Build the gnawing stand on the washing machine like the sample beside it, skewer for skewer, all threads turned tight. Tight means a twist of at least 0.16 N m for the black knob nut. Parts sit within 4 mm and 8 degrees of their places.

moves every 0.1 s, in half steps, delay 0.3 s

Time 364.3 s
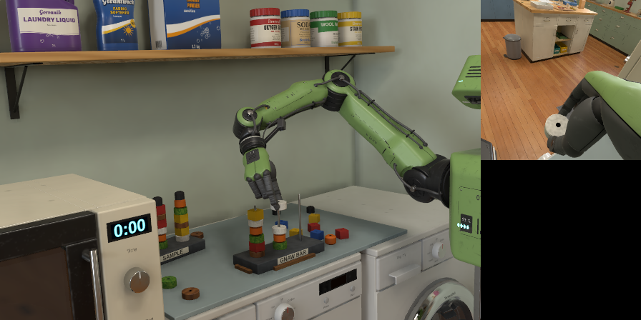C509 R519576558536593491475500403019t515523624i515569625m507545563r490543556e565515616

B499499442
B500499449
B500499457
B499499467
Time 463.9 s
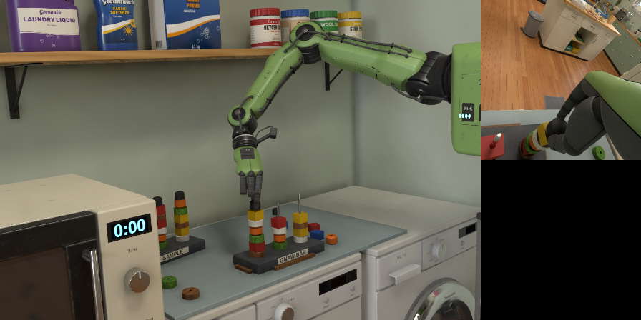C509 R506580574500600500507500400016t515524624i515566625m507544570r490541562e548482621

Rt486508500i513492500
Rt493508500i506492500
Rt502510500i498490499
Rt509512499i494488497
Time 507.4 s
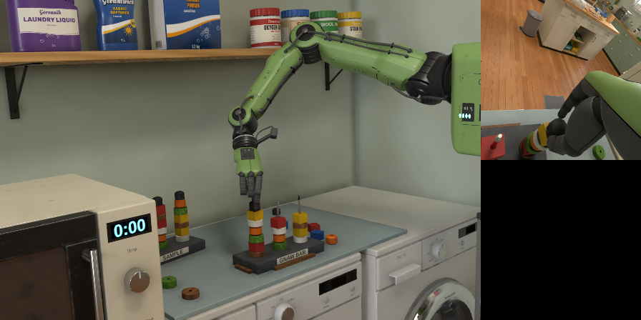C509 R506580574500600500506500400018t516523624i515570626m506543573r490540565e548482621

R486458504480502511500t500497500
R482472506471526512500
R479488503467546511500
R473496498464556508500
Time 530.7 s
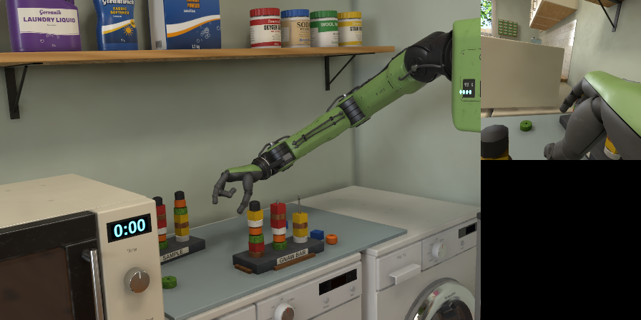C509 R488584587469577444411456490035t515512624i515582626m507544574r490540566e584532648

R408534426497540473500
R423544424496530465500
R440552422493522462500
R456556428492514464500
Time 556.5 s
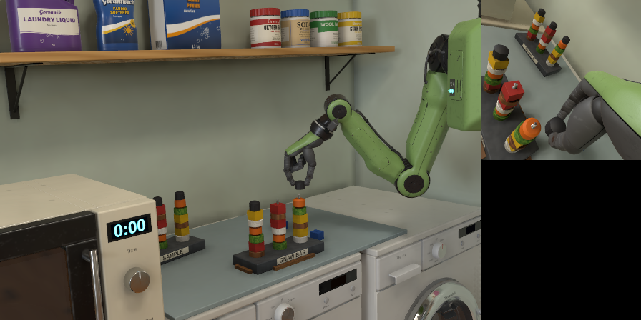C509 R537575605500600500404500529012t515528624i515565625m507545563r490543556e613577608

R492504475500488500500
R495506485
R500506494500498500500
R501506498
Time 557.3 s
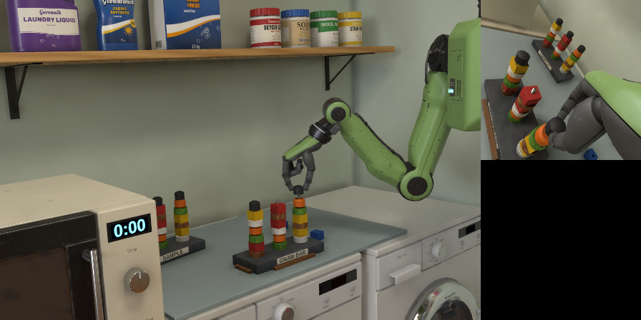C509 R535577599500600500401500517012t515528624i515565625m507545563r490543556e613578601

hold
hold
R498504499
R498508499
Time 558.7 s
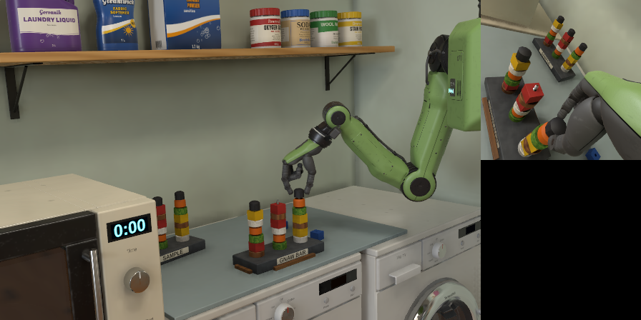C509 R535580599500600500401500517017t514524624i515567625m507545565r490543558e615578601

Rt502510500i498490499r500500501
Rt509512499i494488497
Rt511508500i494491498r500500501
Rm500500501
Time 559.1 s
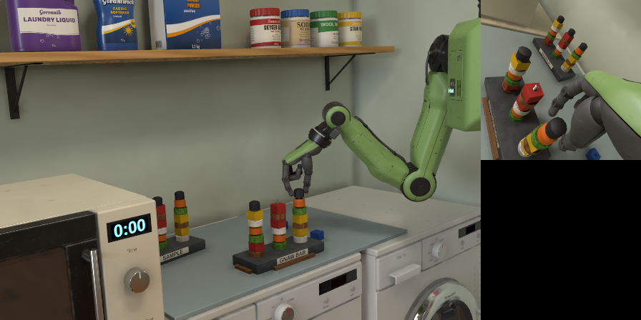C509 R535580599500600500401500517008t498530625i531562625m507545567r490542560e615578601

Rt511506499i495493497
Ri494493497
Rt512507498i494493496
Rt512508498i493493497
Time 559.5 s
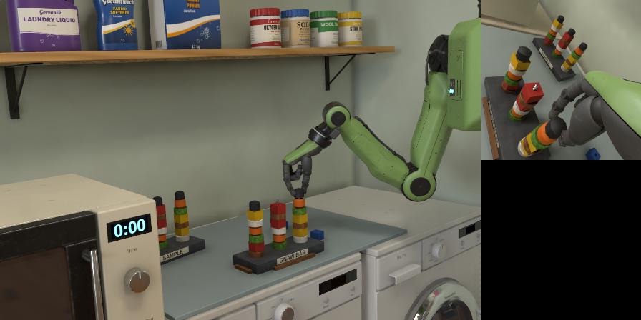C509 R535580599500600500401500517003t501533625i528559626m507545569r490542561e615578601

Rt513509498i494492497r500500501
Rt512510497i494492497
Rt511511497i496491497
Rt506500500i496502500
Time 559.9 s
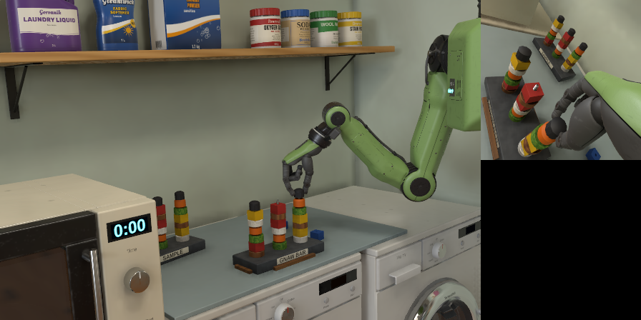C509 R535580599500600500401500517009t505530625i523561625m507545569r490542561e615578601

Rt504499500i498504500
Rt503497500i500506500
Rt500498499i502504500
Rt493500499i508501500
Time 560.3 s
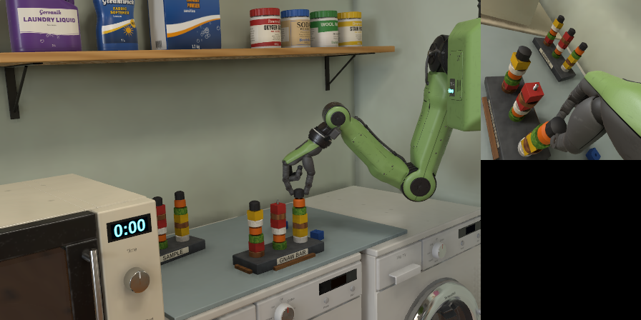C509 R535580599500600500401500517013t512526625i515564625m507545569r490542562e615578601

Rt487504500i513496500
Rt485507500i514493500
Rt490508500i509492500
Rt499510500i501491499
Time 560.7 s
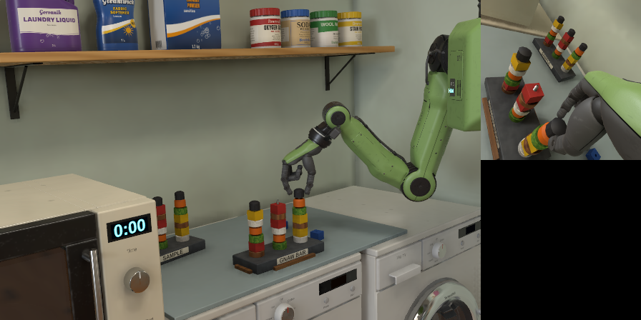C509 R535580599500600500401500517018t512524624i518569626m507545569r490542562e615578601

Rt506511499i495489497
Rt509512499i493489497
Rt511507500i495492498
Ri495493498
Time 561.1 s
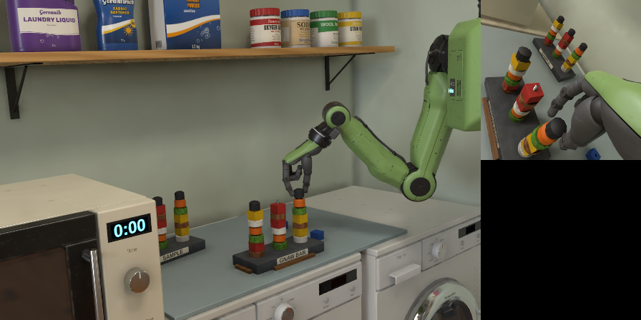C509 R535580599500600500401500517008t498530625i532561626m507545569r490542562e615578601

Rt511506499i495493497
Rt512507498i494493496
Rt512508497i493493496
Rt512509497i493493496
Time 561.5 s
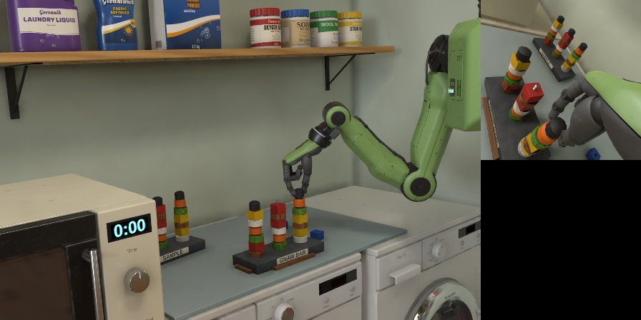C509 R535580599500600500401500517004t501533625i528559626m507545569r490542562e615578601

Rt512510497i494492497
Rt512511497i496491497
hold
Rt505500500i498502500
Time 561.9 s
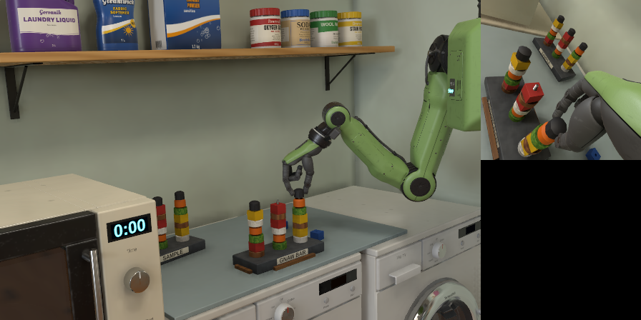C509 R535580599500600500401500517009t505529624i523562625m507545569r490542562e615578601

Rt503497500i499505500
Rt502497500i500506500
Rt496498500i504503500
Rt489502499i510499500
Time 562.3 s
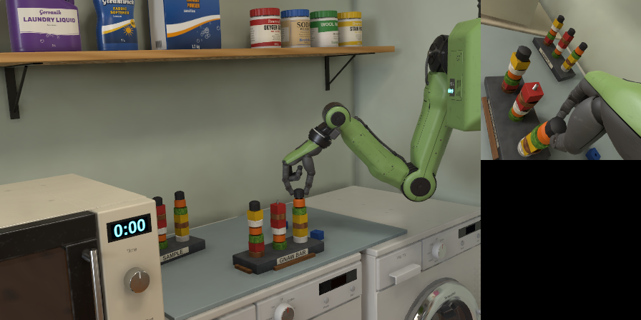C509 R535580599500600500401500517013t512527625i516563625m507545569r490542562e615578601

Rt485506500i514494500
Rt487508500i512492500
Rt495509500i505492500
Rt504511499i497490498
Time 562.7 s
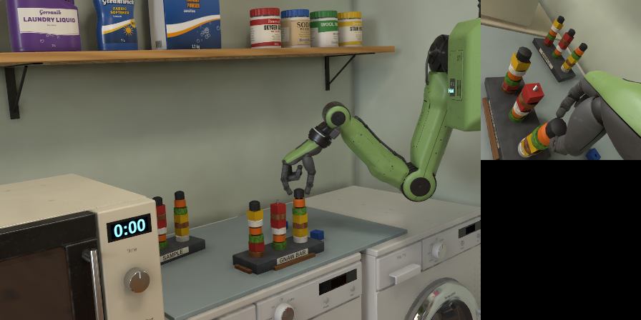C509 R535580599500600500401500517018t509523625i520568625m507545569r490542562e615578601

Rt510512499i494488497
Rt511507500i494492498
hold
Rt511506499i495493497
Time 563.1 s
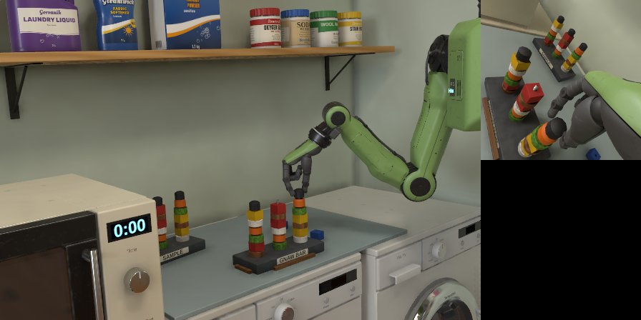C509 R535580599500600500401500517004t498533625i530559625m507545569r490542562e615578601

Rt511507499i494493497
Rt512507498i494493496
Rt513508498i494493497
Rt513509497i494492497
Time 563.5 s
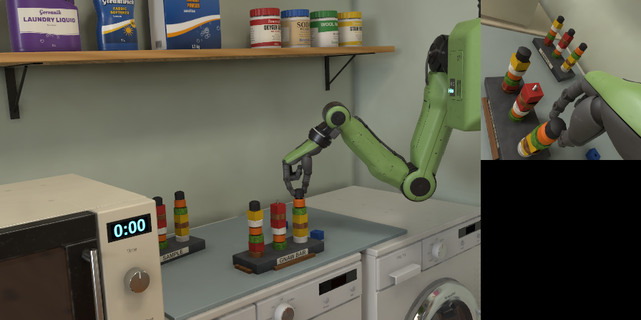C509 R535580599500600500401500517005t501532625i527559626m507545569r490542562e615578601

Rt512510497i494491497
Rt511512497
Rt505501500i497502500
Rt503498499i499504500
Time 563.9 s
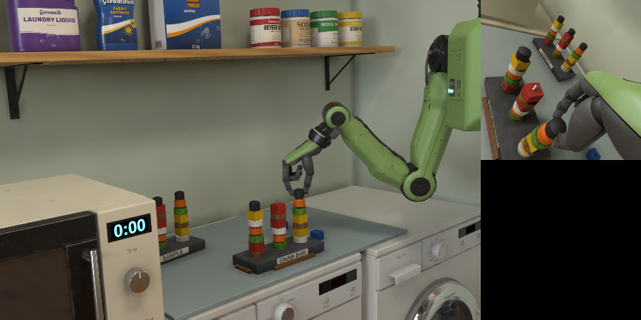C509 R535580599500600500401500517011t507528625i521563625m507545569r490542562e615578601

Rt502497499i500506500
Rt498498500i503504500
R500500500t491501500i508501500
Rt486505500i513495500
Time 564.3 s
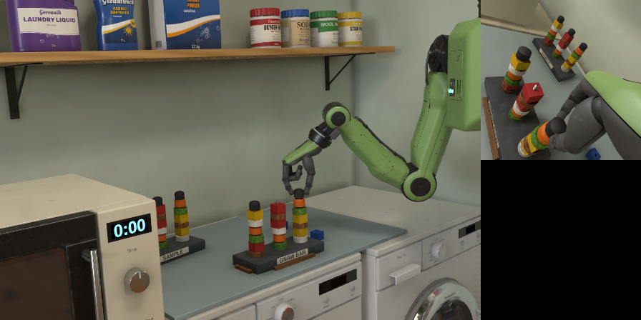C509 R535580599500600500401500517015t513525625i515565625m507545569r490542562e615578601

Rt486508500i514492500
Rt492508500i508492500
Rt501510500i500491499
Rt508512499i494489497
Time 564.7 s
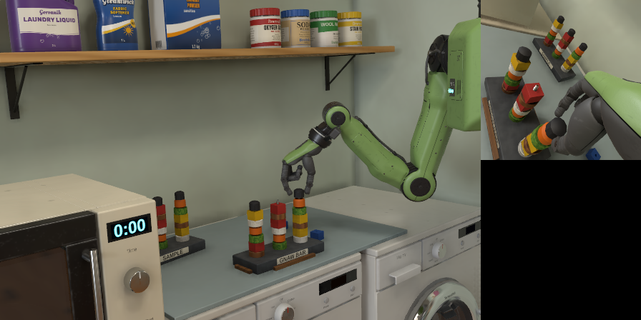C509 R535580599500600500401500517017t506525625i523568626m507545569r490542562e615578601

Rt509511499i493489497
Rt510507500i495492498
Rt510506499i495493497
Rt511506499i494493497
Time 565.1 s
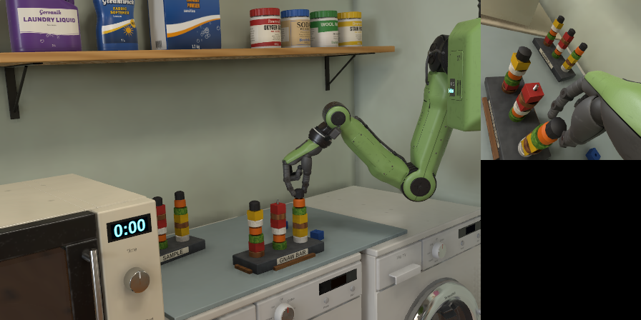C509 R535580599500600500401500517003t499534625i530558625m507545569r490542562e615578601

Rt512507498i494493496
Rt512508498i493493497
Rt512509497i494492496
Rt512510497i494491497
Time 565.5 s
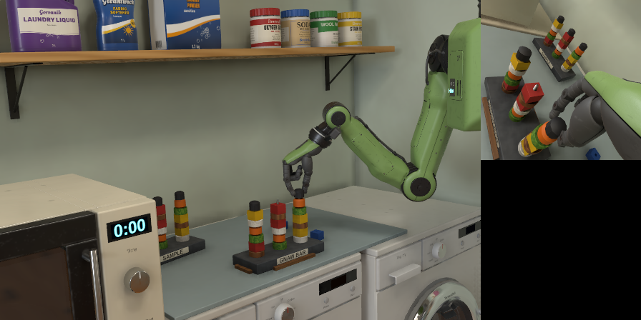C509 R535580599500600500401500517006t502532625i527560626m507545569r490542562e615578601

Ri496490497
Rt509512497i498490497
Rt503499500i498503500
Rt502496500i499506500
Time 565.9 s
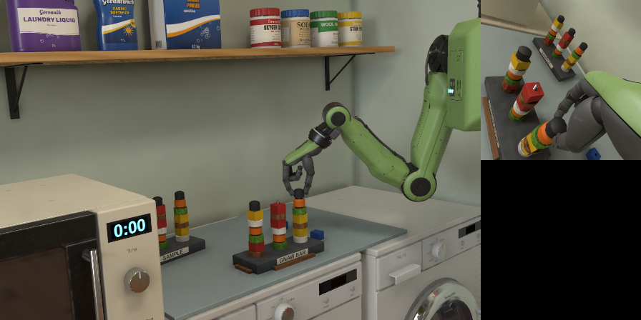C509 R535580599500600500401500517011t509528625i519563625m507545569r490542562e615578601

Rt500496500i501505500
Rt494499499i506502500
Rt488503499i512498500
Rt485507500i514494500
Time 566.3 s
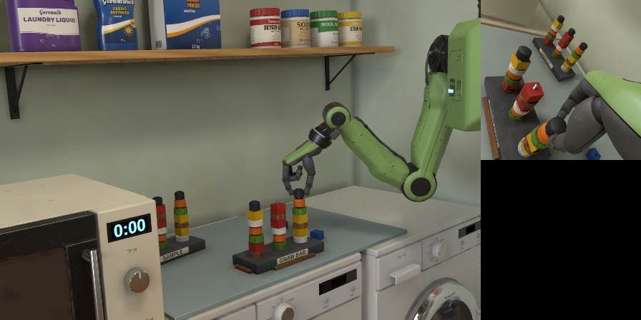C509 R535580599500600500401500517016t514525625i515566625m507545569r490542562e615578601

Rt489508500i510492500
Rt497509500i503491499
Rt505511499i496489498
Rt509512499i493489497
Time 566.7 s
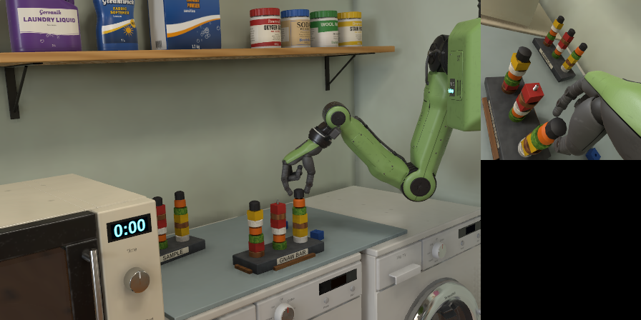C509 R535580599500600500401500517015t503526624i527566625m507545569r490542562e615578601

Rt510507500i494492498
Rt510506500
Rt511506499i495493497
Rt511507499i494493497
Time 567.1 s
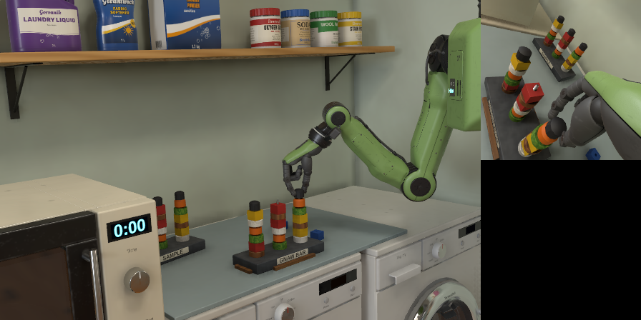C509 R535580599500600500401500517003t500534624i529558625m507545569r490542562e615578601

Rt512507498i494493496
Rt512508497i494492496
Rt512510497i494491496
Rt512511497i495491497
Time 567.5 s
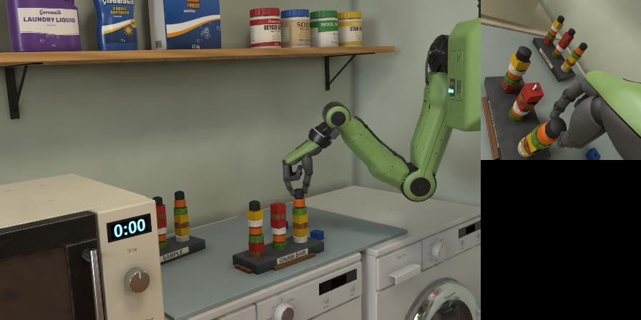C509 R535580599500600500401500517007t503531625i526560626m507545569r490542562e615578601

hold
Rt504500500i497502500
Rt502497500i498505500
Rt501496500i499505500
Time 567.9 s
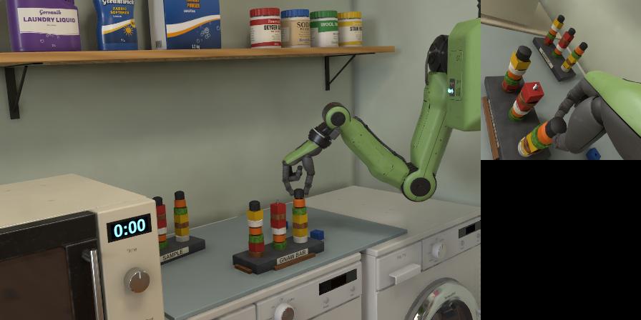C509 R535580599500600500401500517012t510527625i518563625m507545569r490542562e615578601

Rt498498499i504503500
Rt491501499i510500500
Rt486505500i514495500
Rt486508500i513493500
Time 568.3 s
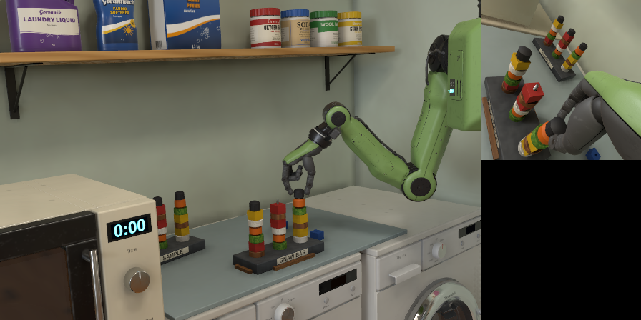C509 R535580599500600500401500517017t513524625i515567625m507545569r490542562e615578601

Rt493509500i506492499
Rt502511500i499490499
Rt509512499i494488497
Rt511508500i494491498
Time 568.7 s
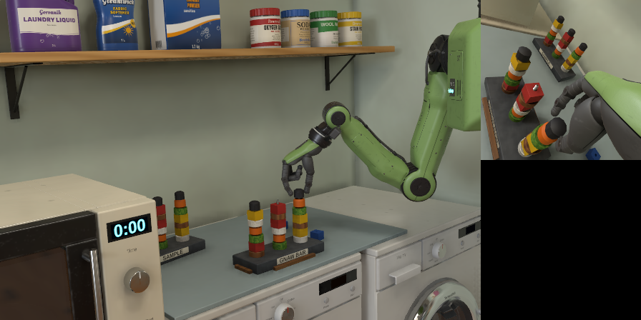C509 R535580599500600500401500517015t503526625i527566625m507545569r490542562e615578601

hold
Rt510506499i494493497
Rt511507499i494493497
Rt512507498i494493496
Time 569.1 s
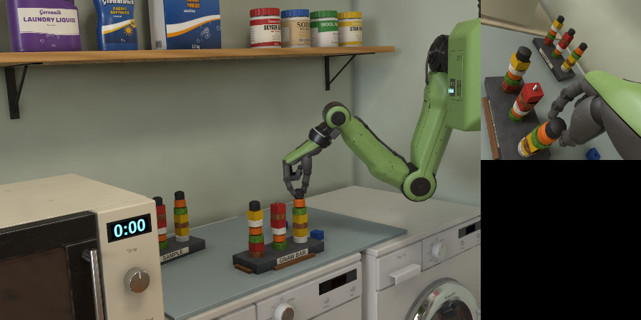C509 R535580599500600500401500517003t500534625i529558625m507545569r490542562e615578601

Rt512508498i494492497
Rt512509497i494492497
Rt512510497i494491497
Rt511511497
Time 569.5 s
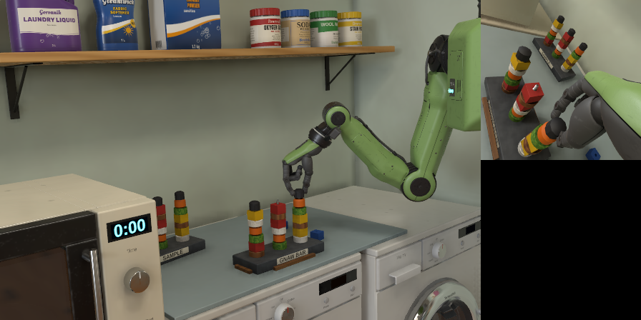C509 R535580599500600500401500517007t503531625i525561626m507545569r490542562e615578601

Rt506500500i496501500
Rt504498500i498504500
Rt503496500i499506500
Rt500497500i502504500
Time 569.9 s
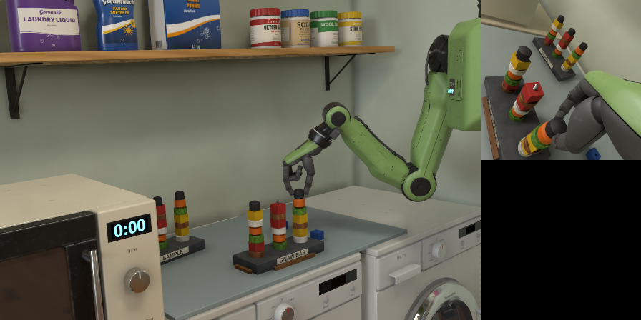C509 R535580599500600500401500517012t511527625i517563625m507545569r490542562e615578601

Rt493500500i507501500
Rt487504500i513496500
Rt485508500i514493500
Rt490509499i509492499
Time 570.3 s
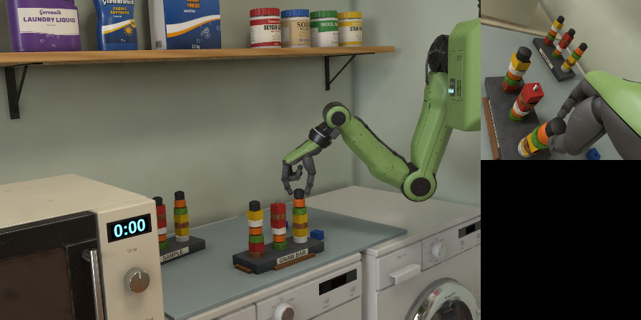C509 R535580599500600500401500517018t514524625i515568625m507545569r490542562e615578601

Rt499510499i502491499
Rt506511499i495489498
Rt509511499i493489497
Rt510507500i494492498
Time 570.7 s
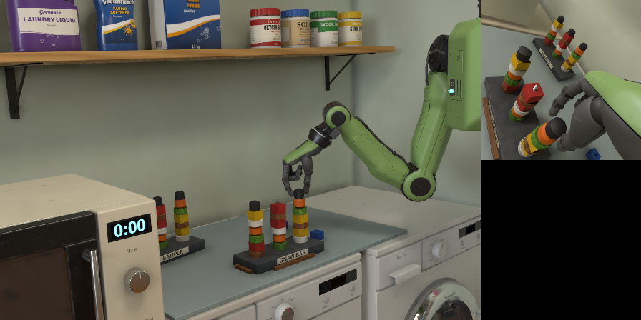C509 R535580599500600500401500517010t498529625i531563626m507545569r490542562e615578601

Ri495493497
Rt511506499i495493497
Rt512507498i494493496
Rt512507498i493493497
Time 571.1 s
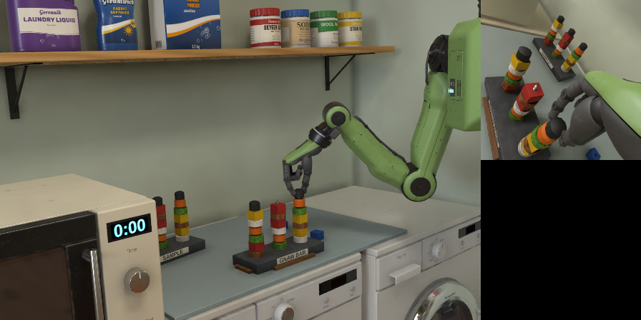C509 R535580599500600500401500517003t500534624i529558625m507545569r490542562e615578601

Rt512509498i493492497
Rt512510497i494491497
Rt511511497i495491497
Rt510512497
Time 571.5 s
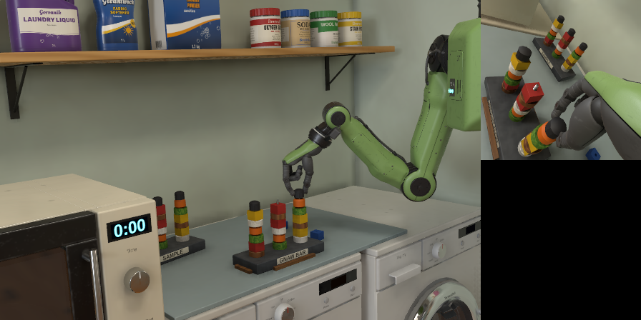C509 R535580599500600500401500517008t505530625i524562625m507545569r490542562e615578601

Rt505500500i498502500
Rt503497500i500505500
Rt501496500i501505500
R498500499t496498500i505503500
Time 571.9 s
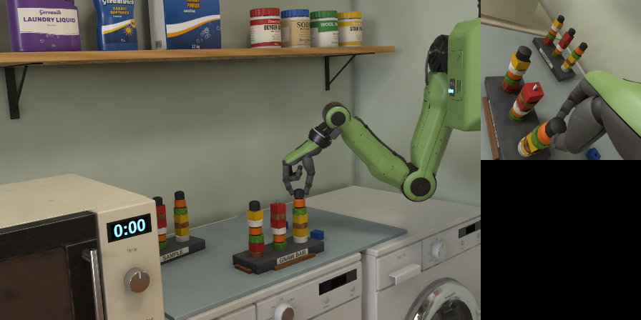C509 R535580599500600500401500517013t512527625i516563625m507545569r490542562e615578601

Rt489502500i511499500
Rt485506500i514494500
Rt487508499i512492499
Rt495509499i504492499
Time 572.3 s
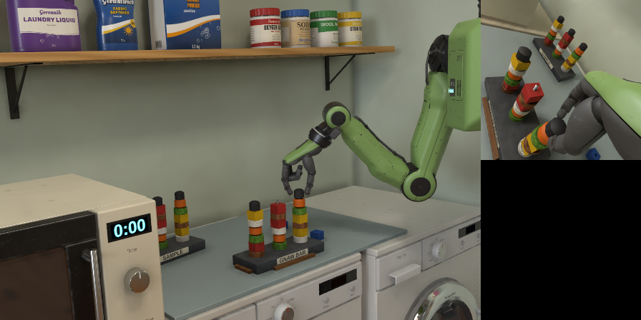C509 R535580599500600500401500517019t513523625i517569626m507545569r490542562e615578601

Rt504511499i497490498
Rt509512499i493489497
Rt511508500i495492498
Rt510507500i495493498
